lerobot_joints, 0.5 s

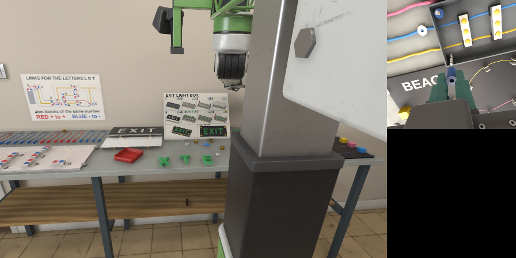R joints 13 72 81 54 -70 -87 -62, 775 -426 126, 0 0 -100, -6 -100 0, 16. Torso joints 547. Base. Camera -459 224 537, 93 -11 -36, -11 -99 2
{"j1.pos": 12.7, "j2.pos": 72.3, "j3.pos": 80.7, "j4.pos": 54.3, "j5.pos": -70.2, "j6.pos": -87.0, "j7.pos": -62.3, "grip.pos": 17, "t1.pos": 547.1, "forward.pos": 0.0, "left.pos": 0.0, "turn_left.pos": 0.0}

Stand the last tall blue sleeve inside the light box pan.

{"j1.pos": 13.4, "j2.pos": 70.3, "j3.pos": 80.8, "j4.pos": 51.8, "j5.pos": -68.8, "j6.pos": -84.8, "j7.pos": -60.9, "grip.pos": 0, "t1.pos": 547.1, "forward.pos": 0.0, "left.pos": 0.0, "turn_left.pos": 0.0}
